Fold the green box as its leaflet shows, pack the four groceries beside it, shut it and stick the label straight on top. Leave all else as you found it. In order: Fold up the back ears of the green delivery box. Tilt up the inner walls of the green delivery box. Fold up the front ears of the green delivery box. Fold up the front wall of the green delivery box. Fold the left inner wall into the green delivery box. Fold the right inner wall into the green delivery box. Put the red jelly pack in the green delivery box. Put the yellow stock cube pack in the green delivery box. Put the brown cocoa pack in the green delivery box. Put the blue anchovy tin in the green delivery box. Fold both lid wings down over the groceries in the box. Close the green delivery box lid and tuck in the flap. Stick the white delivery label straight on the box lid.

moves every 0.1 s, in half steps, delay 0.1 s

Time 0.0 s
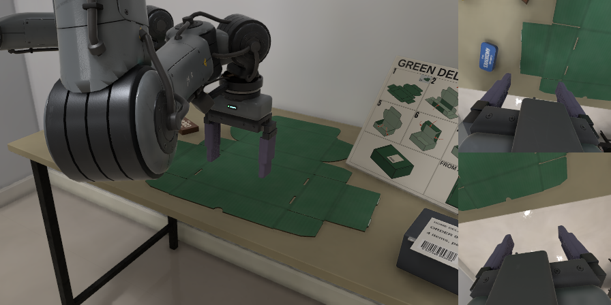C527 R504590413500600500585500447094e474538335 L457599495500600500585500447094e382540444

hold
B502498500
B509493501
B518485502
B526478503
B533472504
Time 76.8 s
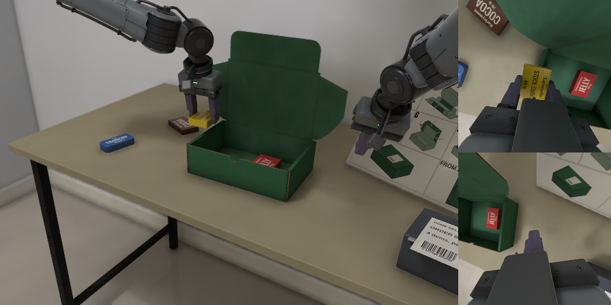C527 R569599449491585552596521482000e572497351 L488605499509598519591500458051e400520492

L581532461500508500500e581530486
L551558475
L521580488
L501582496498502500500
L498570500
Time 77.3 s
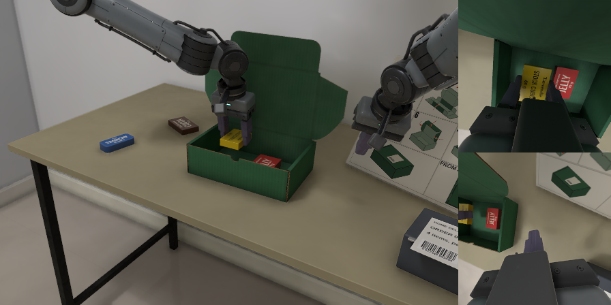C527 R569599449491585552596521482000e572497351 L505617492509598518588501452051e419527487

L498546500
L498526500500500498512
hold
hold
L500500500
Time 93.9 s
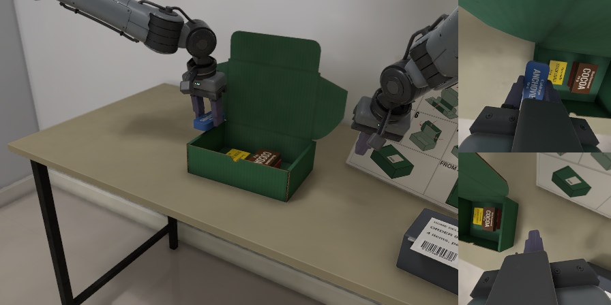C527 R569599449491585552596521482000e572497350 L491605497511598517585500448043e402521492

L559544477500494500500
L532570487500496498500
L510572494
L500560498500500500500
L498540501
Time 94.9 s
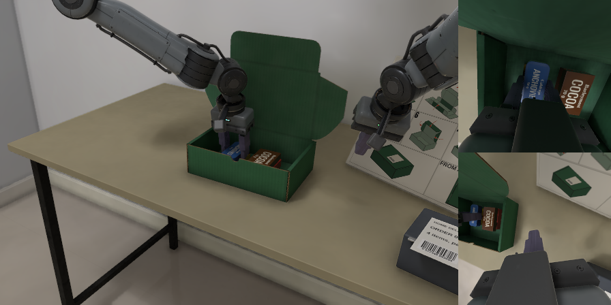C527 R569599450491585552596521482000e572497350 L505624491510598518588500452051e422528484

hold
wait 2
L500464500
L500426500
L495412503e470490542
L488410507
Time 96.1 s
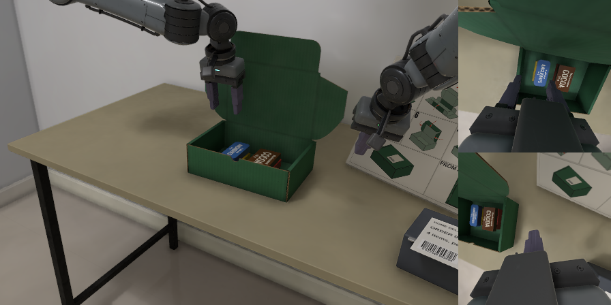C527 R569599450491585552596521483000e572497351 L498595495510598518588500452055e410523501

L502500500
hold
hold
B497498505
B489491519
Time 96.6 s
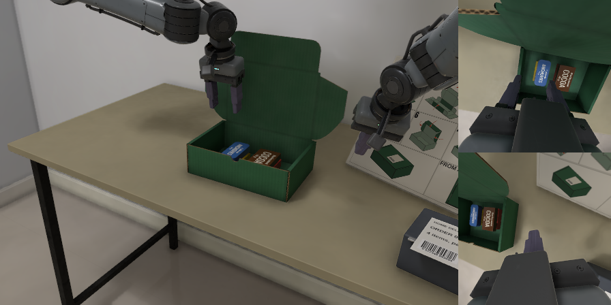C527 R569599450491585552596521482000e572497351 L498595495510598518588500452055e410523501

B479482537
B472474550
B469471555
B471474551
B478481539
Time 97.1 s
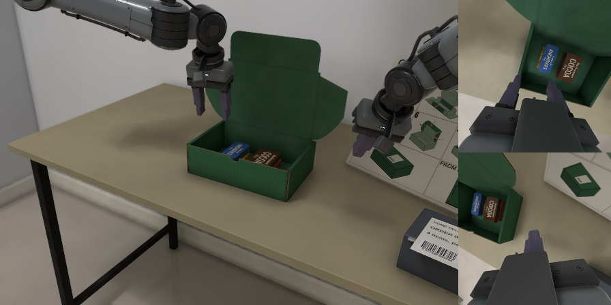C527 R567599447483585550598521496000e584497349 L490595482507598519594500465055e402523475

B489490521
hold
hold
hold
hold
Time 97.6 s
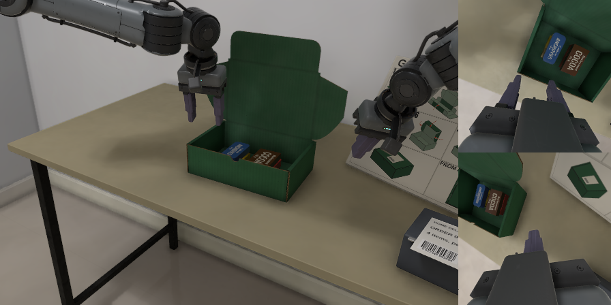C527 R566599446480585548598521504000e590497349 L487595475506598520596500472055e399523461

hold
hold
R494484509507488496540 L493520531507512497490
R486466517517476490540 L485540562514524493500
R480452524522466485540 L479548573516528491500
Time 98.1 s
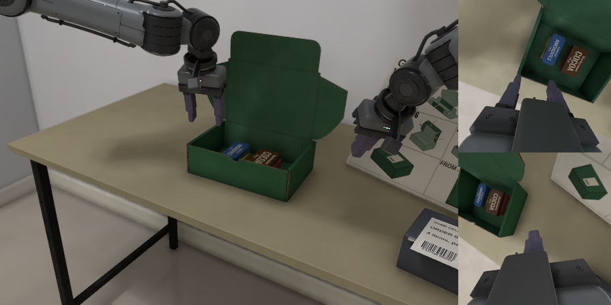C527 R566597446479584549598520508000e590496349 L487596478507597522595500469055e398523459

R476446525526460484540 L480544567516528493500e471486499
R477442529528458484540 L488526542511518496500e483492512
R475442529527458482540
R475442527527460482540
R475442527528458484540 L500500500
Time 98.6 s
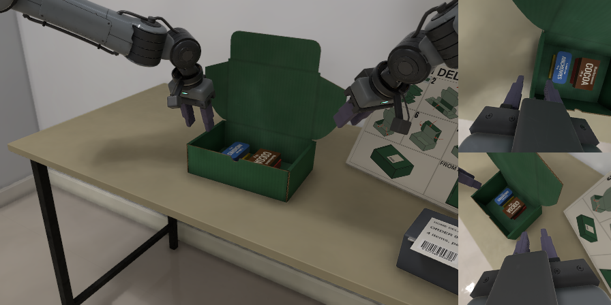C527 R559583454472575560589497545033e596491349 L483605491516594530588500452045e393520456

R475442527528458484537
R475442527529458482500
R475440529527458482500
R477438536526460484500
R489432557524464487500
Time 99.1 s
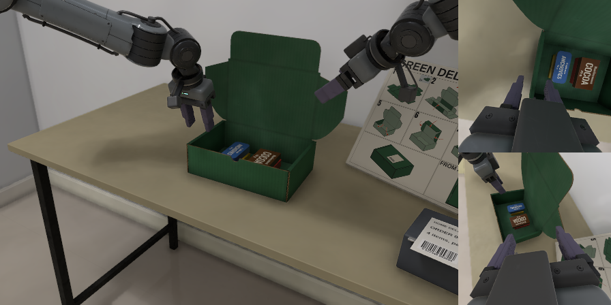C527 R552566461458564564562468572085e601486352 L483605491516594530588500452045e393520456

R501432574517472490500
R511442576510486494500
R516460565
R510480537500500500500
hold
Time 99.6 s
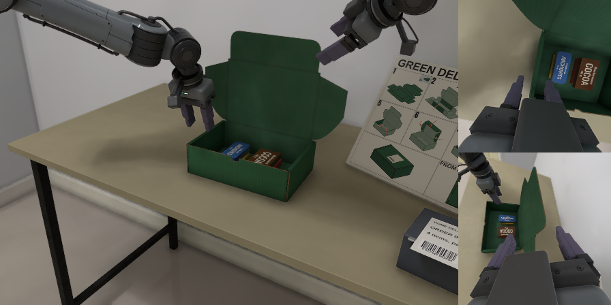C527 R552550479450559563543453577085e604490364 L483605491516594530588500452045e393520456

hold
hold
R500500500 L500500500
hold
R502498500
hold
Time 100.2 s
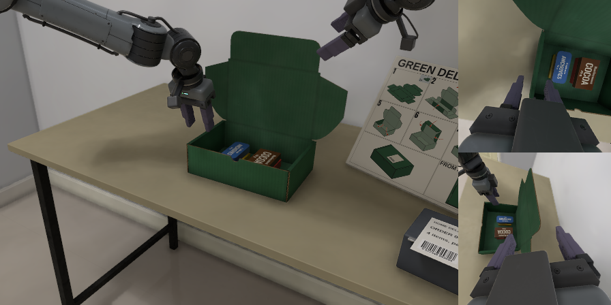C527 R553549480450559563543453577085e604491365 L483605491516594530588500452045e393520456

hold
hold
R481514518 L500528500
R464528533 L500554500
R463530535 L498556501
R471524528 L500546500500500500460
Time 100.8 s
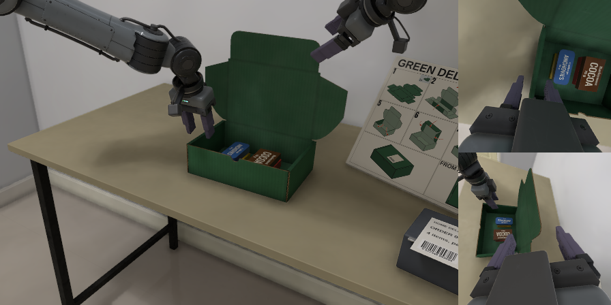C527 R549552484450559563543453577085e602496369 L483611491516594530588500452045e395522455

R478522526 L500528498500500500460
R480520524 L500508500500500500460
R487512513
R495504503 L500500500500500500465
hold
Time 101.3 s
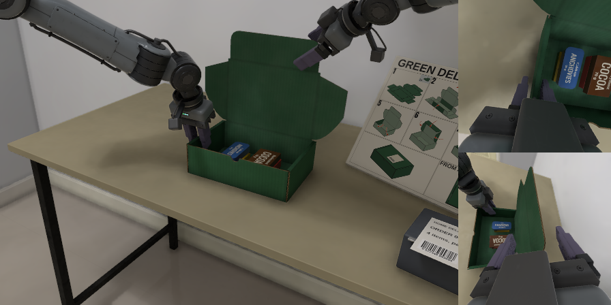C527 R543558491450559563543453577085e597504375 L483618491516594530588500452020e398523454

R500500500500500500460
R502500500500500500460
R500500500500500500460
hold
R500498500500500500460
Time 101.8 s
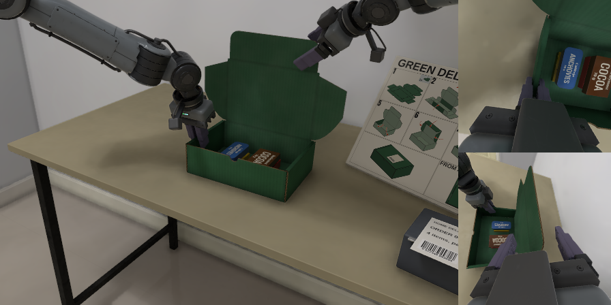C527 R543558491450559563543453577075e597504375 L483618491516594530588500452013e398523454

R500498500500500500460
R500500500500500500460
R500502498500500500460
R500500498500500500461
hold
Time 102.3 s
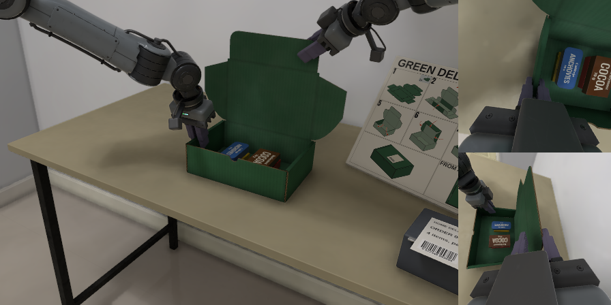C527 R543558491450559563543453577025e597504375 L483618491516594530588500452013e398523454

hold
hold
hold
hold
R503504503516500491500
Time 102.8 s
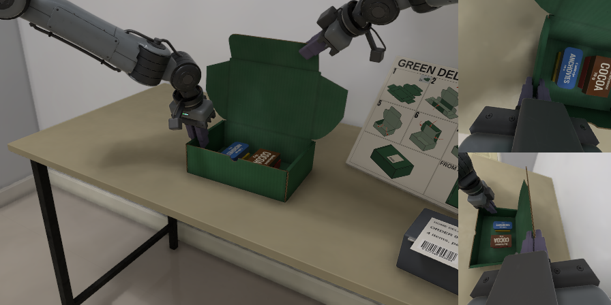C527 R542558490449560562542454578006e597504375 L483618491516594530588500452013e398523454

R503508503530500484500
R501516502540502478500
R503522505547502474500
R503526505549502474500
R503530505549500474500
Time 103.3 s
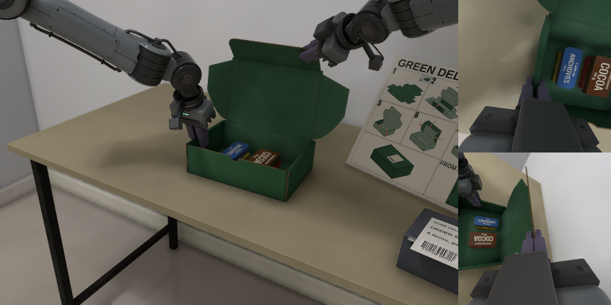C527 R543560491458547577533428561006e592506367 L483618491516594530588500452013e398523454

R504532507547500474500 L498500500500502500500
R504534507547500474500
R506536510548502472500
R507538512547502474500
R509538514547500474500
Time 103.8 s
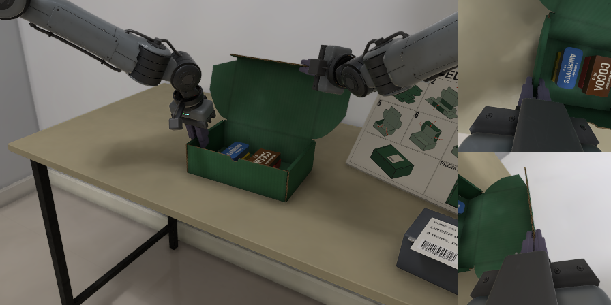C527 R544567494466515593512403520006e581513366 L483618491516594530588500452013e398523454

R509538514545500474500
R509534514538502476500
R507528512531502483500
R504516507517500490500
R500506500503500497540
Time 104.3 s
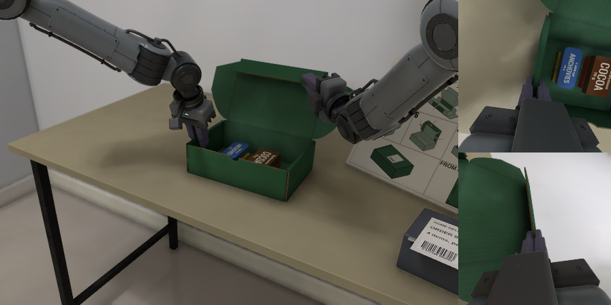C527 R547576498466485593490402481006e571522380 L483617491516594530588500452013e398523454

R494496488493500503540
R488488479488500507540
R484484472481500510540
R481480467478500513540
R480476462478500513540
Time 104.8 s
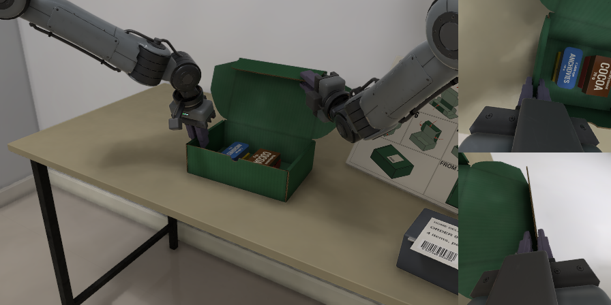C527 R545574494467490594493401487023e573520374 L483618491517594530588500452013e398523454

R480476462476500513527
R478478462474500513500
R478482462476498513500 L500500500500500500540
R479484466480498514500 L500500500500500500540
R486488474483500510500 L500500500500500500540
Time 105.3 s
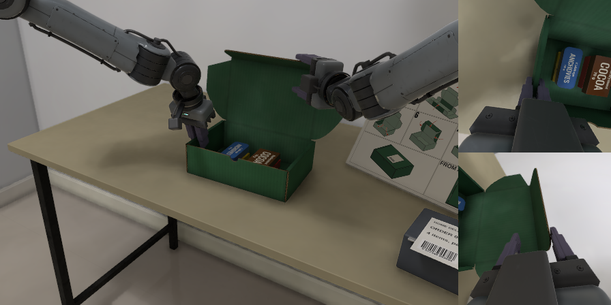C527 R539568484467508594505401510064e578512360 L483618491517594530588500452013e398523454

R491494484490500506500 L500500500500500500540
R500498492496500501500 L500500500500500500540
R512502482493502503500 L500500500500500500540
R529504466488504507500 L500496500500500500531
R541504446481506510500 L502480500
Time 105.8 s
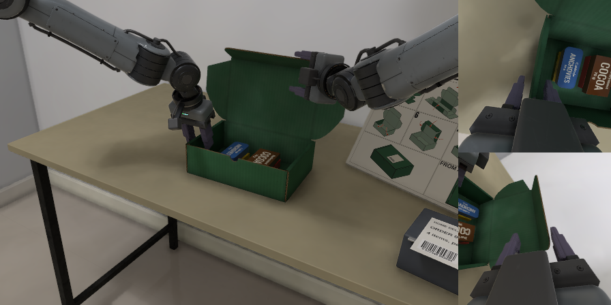C527 R538566478467516593511403520064e581508355 L483618491517594530588500452048e398523454

R549502441477508511500 L501460502500502500500
R552502455470510516500 L499440506500508500500
R553502473461512520500 L493428513500516498500
R551500491458512521500 L490430526501530494500e446468518
R545500502456512521500 L487438536502542492500
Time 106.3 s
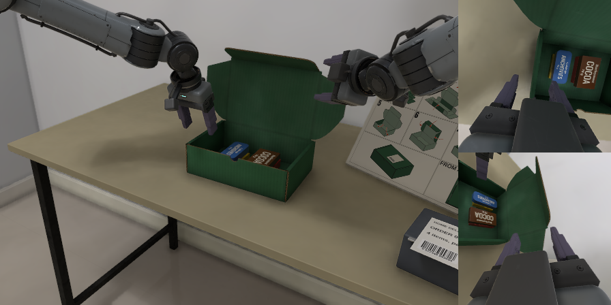C527 R552567466471536589526414544064e590494347 L482605492519594529584499446065e391519456

R541500508456514521500 L485442540502548490500
R543498508456514523500 L483446537502548490500
R541496508456512523500 L481446537500548492500
R541496508456512521500 L483446537500550492500
R537498509456514523500 L484446535500550492500
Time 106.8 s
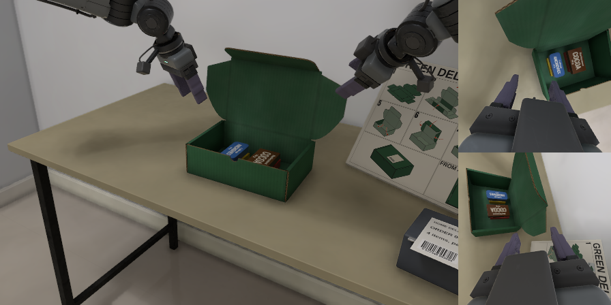C527 R564567467470564571548446569064e601486353 L478588502537591518553495416065e378510464

R530502511456514523500 L482446535500548492500
R514510520456514523500 L485448538500548492500
R496518528456512523500 L491452539500550492500
R483522531461510520500 L507466543500550490500
R479520528470508514500 L524480547502546490500
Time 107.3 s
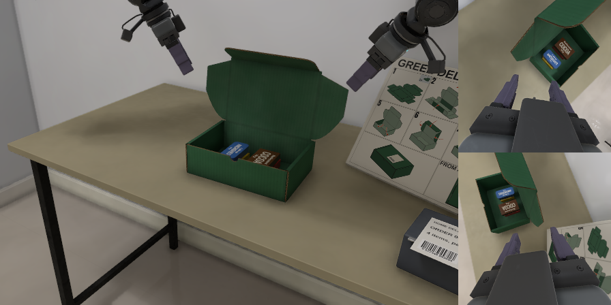C527 R569568471462582544565490575064e605493369 L474574512548588498508493401065e374500482

R486512515482504508500 L536492541502540492500
L537498535499532496500
L524500520499518498500
hold
hold
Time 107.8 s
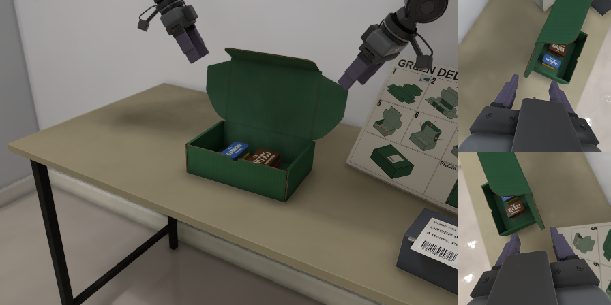C527 R567571476458585533568505573064e603498380 L481571522551584482475495403065e385502495

L500502500
R499502504 L503504503
R496518518490500506500 L517520508490500506500
R491536531483502510500 L530534511483502510500e564514542
R488538534488502506500 L535538508488502507500e553506537
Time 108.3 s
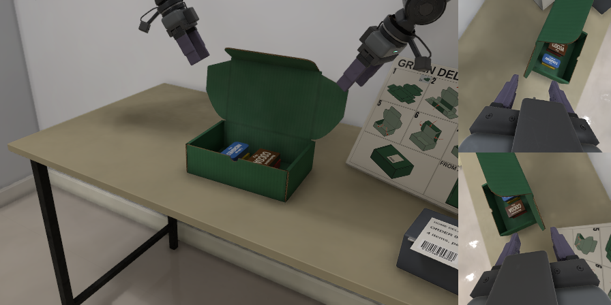C527 R566573476456585530568509573064e602500384 L482573522549585479475491404065e389503497

R480538516 L524538493495500503500e530508513
R485526503498500500500 L511528488
hold
R501498502500500500500
R500500500500500500460 L498498500500500500460
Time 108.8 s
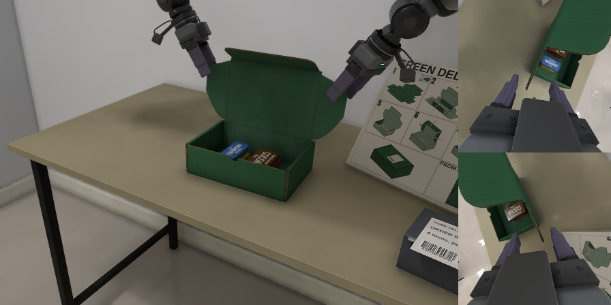C527 R563580481454585526568515572064e599505392 L488581523546585474474485405065e397505501

R500500500500500500460 L499500498500500500460
R500500500500500500460 L500500500500500500460
L500500500500500500460
R500500500500500500460 L500500500500500500460
R500500500500500500463 L500500500500500500469
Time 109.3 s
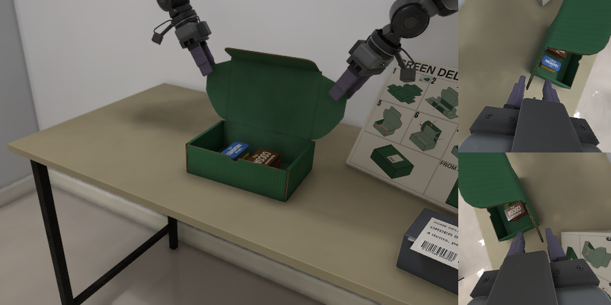C527 R563580481454585526568515572037e599505392 L488581523546585474474485405031e397505501

hold
hold
R502500499500500500500
hold
hold
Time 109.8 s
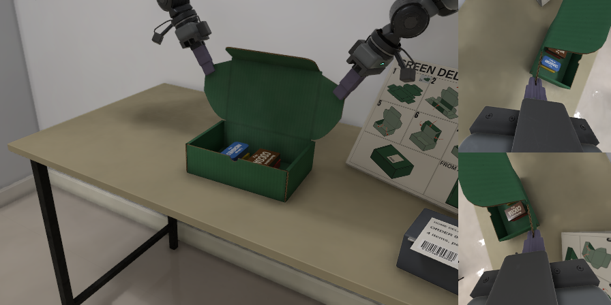C527 R563580481454585525567515572001e599505392 L488581522546585474474485405002e397505501

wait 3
R502500500
hold
hold
R497500495500512498500 L497500495502488500500
R492500490503522495500 L494500488506478501500
R488500483504528493500 L492500480508472502500
R486500482504532493500 L493500478508466502500
R483500484504536493500 L495500478508464502500
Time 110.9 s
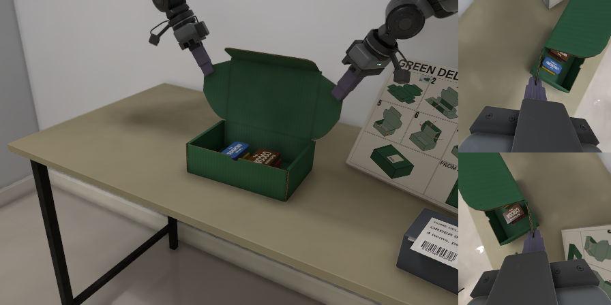C527 R561580480460586533577511563001e598505385 L488580520549586483487488402002e391506496

R483502484503536495500 L495502478506464501500
R483502486503536495500 L497502479506464499500
R482502488505536495500 L499502477506464499500
R480504487505536495500 L499502477506464499500
R480504489505534495500 L501502478506464499500
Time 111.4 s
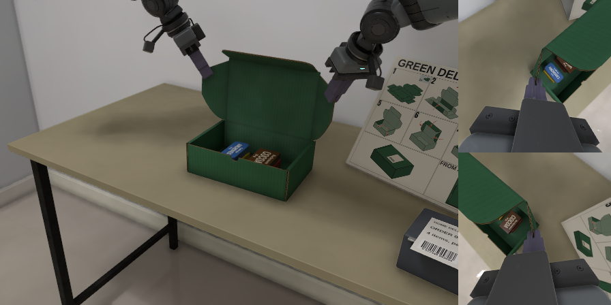C527 R556580476479586547594504534001e593506370 L487580514551586507520496402002e381506483

R479504491505534497500 L501504480504466499500
R479504493505534497500 L503504480505466497500
R479504493507536497500 L505504479505464497500
R479504493507536497500 L505504479505464497500
R481504495507534497500 L507504479505466497500
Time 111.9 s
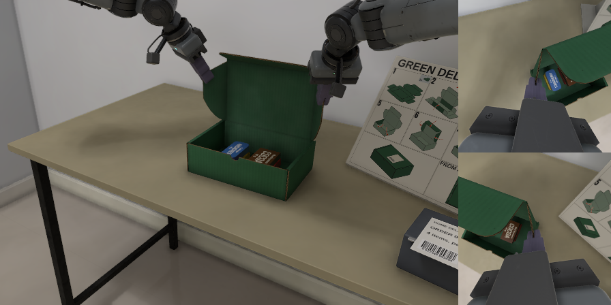C527 R551580473500583555600500501001e583510361 L487581508547583529552501415002e378510468

R480504497507534497500 L506504481503466495500
R480506497509534498500 L508506481503466495500
R480506497508534500500 L508506481506466493500
R482506500508534500500 L508506481504466493500
R482506500510534500500e437530524 L508506483504466493500
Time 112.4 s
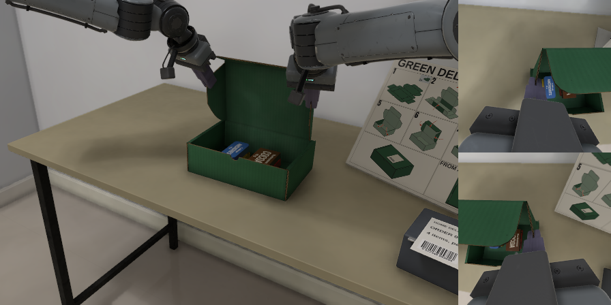C527 R546582471521579558595498468001e568518362 L489582503538579548577502437002e386517454

R482506500510534500500e435526524 L510506484504466493500
R484506500510532500500e433522521 L510506484504466491500
R482510496515526497500e444512512 L504510482509472490500
R484514488520520494500 L496514481513482487500
R484522480523510491500 L489520475520492486500
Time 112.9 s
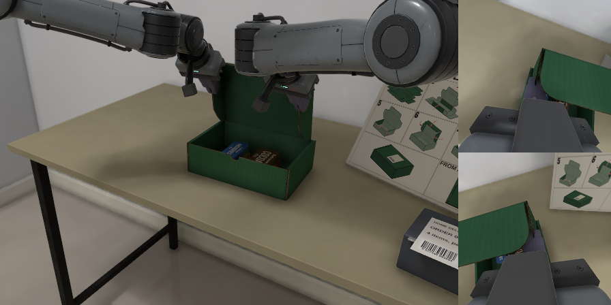C527 R541584471540572557581502441001e550525367 L491584498527572564593498463002e399522440

R485526476526504487500 L486526474524496485500
R486532472523500489500 L486532472520500486500
R486536472518498492500 L484536474515502487500
R488540473514496495500 L483540476511504490500
R488546473509492496500 L483544477509508496500
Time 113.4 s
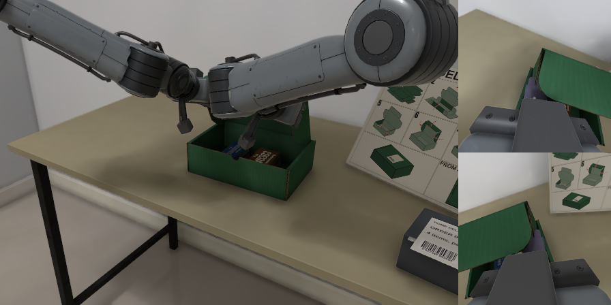C527 R537590465549550571579507440001e544524364 L488590491535550580593492464002e399521435

R492552472504486493500 L480550479508514502500
R496554472501484488500 L479554483509516506500
R499550477496486489500 L482548488508514508500
R500542484494490492500 L486542491504510509524
R498532489490494498500 L491530494498506508500
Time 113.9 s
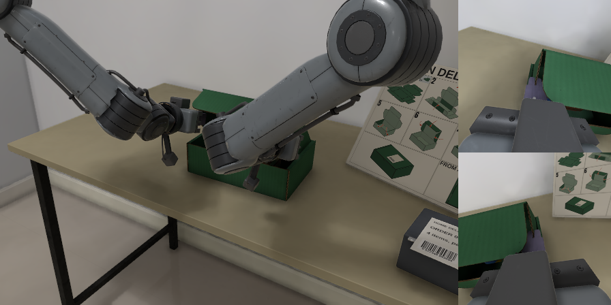C527 R536599459547531583587502450002e540525366 L484600488545532583588499453002e403523434

hold
R499516496
hold
hold
hold
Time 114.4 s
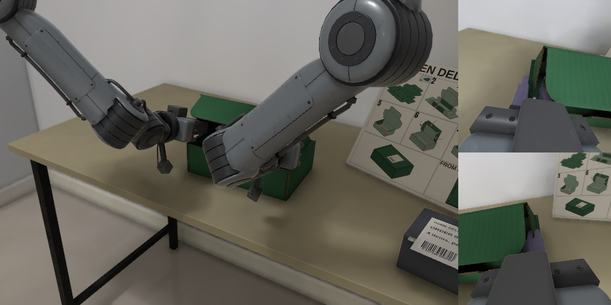C527 R536601458546529584588498452001e539526368 L483603487546533582587501451026e403523435

hold
L490496489
L476490478497500503540e477492501
L453484475495504511540
L433476480493508523540
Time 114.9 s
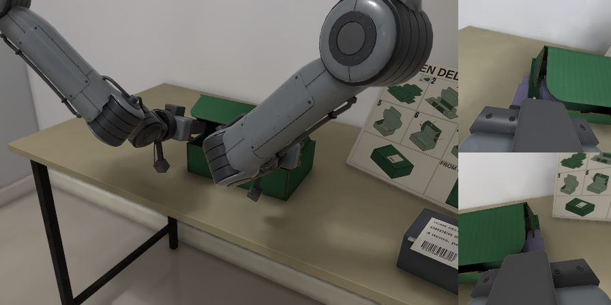C527 R536601458546529584588498452001e539526368 L480602485546535582587502451026e400522435

L421474494490514535540
L427472506486520542530
L450466511485524546500
L479462510486528544500
L504460509484530541500
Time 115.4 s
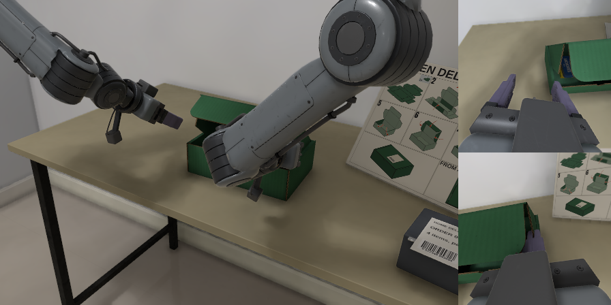C527 R536601458546529584588499452001e539526368 L462594483542559570574523437076e376509446

L515458508485532540500
L519456505485532540500
L521456505485534540500
L526460504485534540500
L529466501485536538500e529524535
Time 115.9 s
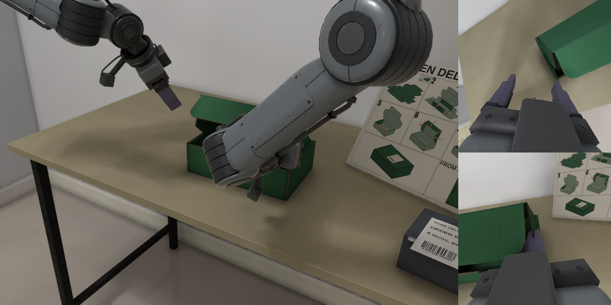C527 R536601458546529584588498452001e539526368 L466582486532582547538535414076e370504459

L541474491482538535500e541534534
L553484484480538532500e555544513
L569494475479540528500
L577504469478542526500
L582508466476542523500
